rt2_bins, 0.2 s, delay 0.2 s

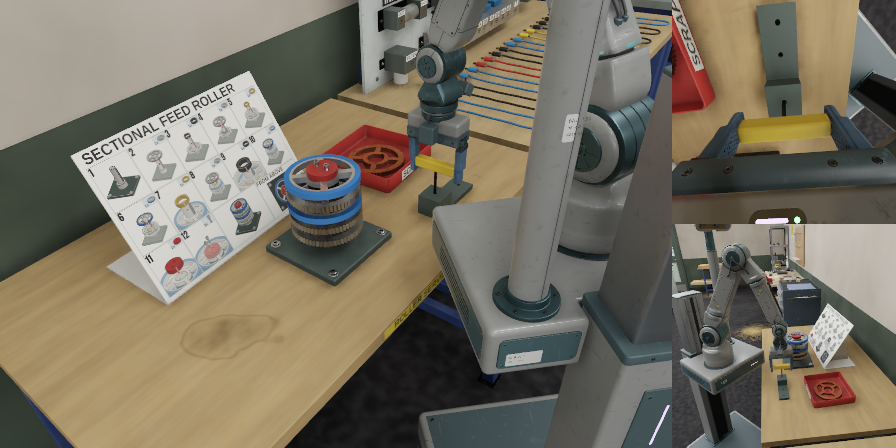R 335 169 100, -1 0 -100, -72 -70 1, 89. Base. Camera -597 429 682, 80 -4 -59, -11 -99 -7

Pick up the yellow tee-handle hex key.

0 128 128 147 128 128 128 72 128 128 128
